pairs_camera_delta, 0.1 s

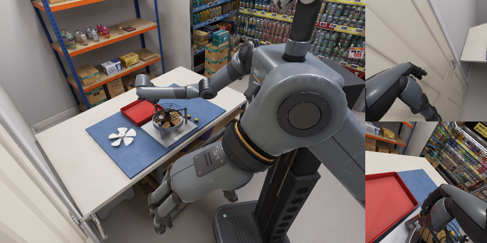R -173 -129 1368, 5 76 65, 43 -60 68, 17, tips 17 27 123, 25 60 125, 6 61 124, -13 40 65. L 22 129 358, 5 76 65, 99 -12 6, 96, tips 17 13 122, 29 -106 123, 6 -107 125, -18 -107 121. Base. Camera 946, -5 -76 -65

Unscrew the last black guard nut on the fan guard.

R: position x=-1 y=-1 z=-1 rotation rx=-1.0 ry=-18.5 rz=-15.6 grip=-15 thumb thumb_x=+1 thumb_y=+14 thumb_z=-4 index index_x=-1 index_y=-8 index_z=-3 middle middle_x=+0 middle_y=-5 middle_z=-2 ring ring_x=+0 ring_y=+0 ring_z=-3 | L: position x=+1 y=+0 z=+0 rotation rx=+0.0 ry=+0.0 rz=+0.1 | base forward=+0 left=+0 turn_left=+0.0
